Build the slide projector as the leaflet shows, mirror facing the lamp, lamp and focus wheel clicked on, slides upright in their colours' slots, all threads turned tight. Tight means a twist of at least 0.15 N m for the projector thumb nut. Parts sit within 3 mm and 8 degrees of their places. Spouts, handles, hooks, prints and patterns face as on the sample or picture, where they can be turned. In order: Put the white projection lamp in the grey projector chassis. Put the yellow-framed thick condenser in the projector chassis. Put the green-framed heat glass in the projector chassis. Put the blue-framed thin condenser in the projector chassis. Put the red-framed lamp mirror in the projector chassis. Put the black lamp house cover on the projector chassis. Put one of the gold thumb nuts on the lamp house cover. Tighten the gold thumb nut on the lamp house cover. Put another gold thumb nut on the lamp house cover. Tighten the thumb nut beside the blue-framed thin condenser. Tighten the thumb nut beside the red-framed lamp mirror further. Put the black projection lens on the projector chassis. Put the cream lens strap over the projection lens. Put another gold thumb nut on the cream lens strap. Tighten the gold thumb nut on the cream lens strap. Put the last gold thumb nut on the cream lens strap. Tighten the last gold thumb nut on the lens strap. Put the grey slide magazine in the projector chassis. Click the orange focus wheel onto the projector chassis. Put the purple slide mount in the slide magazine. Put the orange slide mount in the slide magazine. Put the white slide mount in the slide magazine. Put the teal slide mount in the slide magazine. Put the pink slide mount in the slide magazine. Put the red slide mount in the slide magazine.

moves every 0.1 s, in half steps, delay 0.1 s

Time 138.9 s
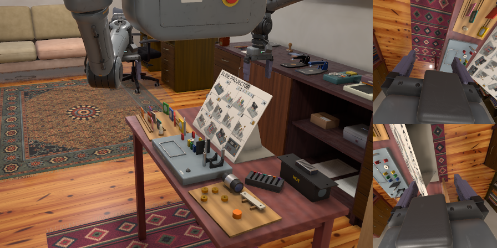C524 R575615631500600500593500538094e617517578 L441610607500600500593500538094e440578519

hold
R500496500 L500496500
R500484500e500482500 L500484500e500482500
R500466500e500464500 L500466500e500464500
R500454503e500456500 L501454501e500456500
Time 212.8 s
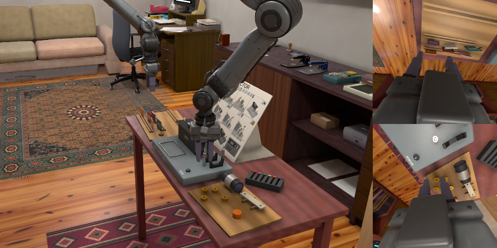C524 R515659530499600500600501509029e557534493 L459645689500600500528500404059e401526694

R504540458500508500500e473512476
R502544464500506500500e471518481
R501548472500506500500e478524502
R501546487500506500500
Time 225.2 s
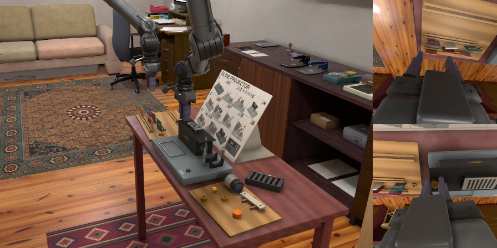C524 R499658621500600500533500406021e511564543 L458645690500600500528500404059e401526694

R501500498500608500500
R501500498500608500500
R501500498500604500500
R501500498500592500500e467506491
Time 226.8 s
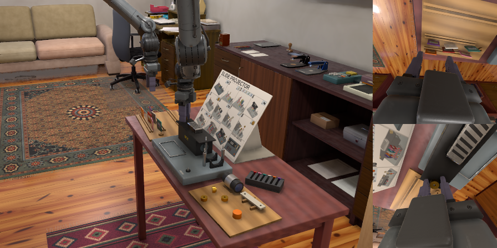C524 R499658621500600500466500406029e505565540 L458645690500600500528500404059e401526694

R500500500499392502500e545484527
R500500500499394502500
R499498502499394502500
R498500499499394502500e542476539
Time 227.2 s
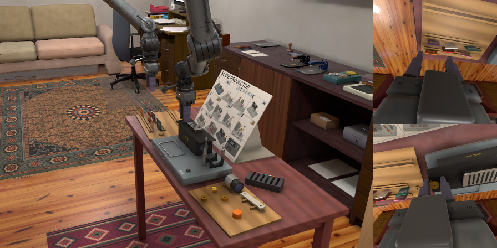C524 R500658621500600500546500411029e515562545 L459645690500600500528500404059e401526694

R500500500499394502500
R502500501500394500500
R499500502500396500500
R500500500499396502500
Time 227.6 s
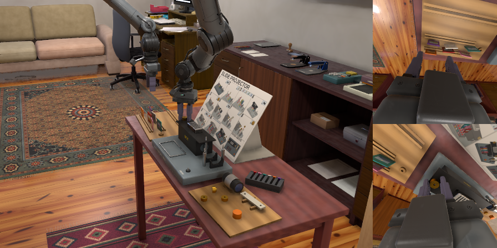C524 R500658621500600500596500473029e523557553 L459645690500600500528500404059e401526694

R500498500499394502500e526468541
R500498500500394500500
R499500502500394500500
R500500500500396500500
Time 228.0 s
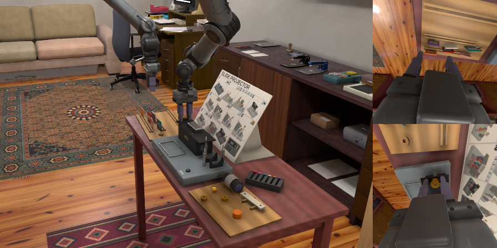C524 R500658621500600500581500559029e530549564 L459645690500600500528500404059e401526694

R500500500500394500500
R500500500500396500500e509466541
R499500502500410500500
R500498500498428499472
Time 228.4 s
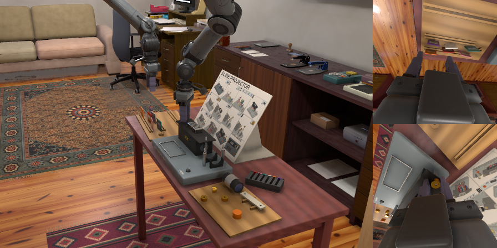C524 R499658621500600500523500597029e532544570 L459645690500600500528500404059e401526694

R499500497498456499500
R499500502500486500500e502504496
R500500500500526500500
R501500498500558500500
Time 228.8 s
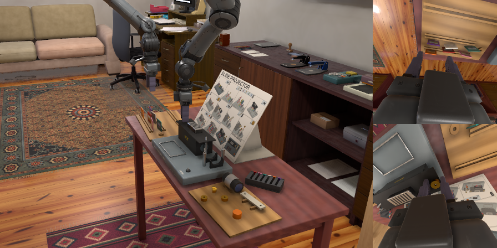C524 R500658621501600500488500599025e532541573 L459645690500600500528500404059e401526694

R499500497500584500500
R499500497500602500500
R499500497500608500500
R501500498500608500500
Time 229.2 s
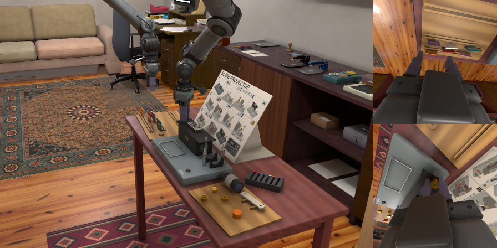C524 R499658621501600500553500585022e530549565 L459645690500600500528500404059e401526694

R501500498500608500500
R501500498502608501500
R501500498502610501500
R501500498500610500500
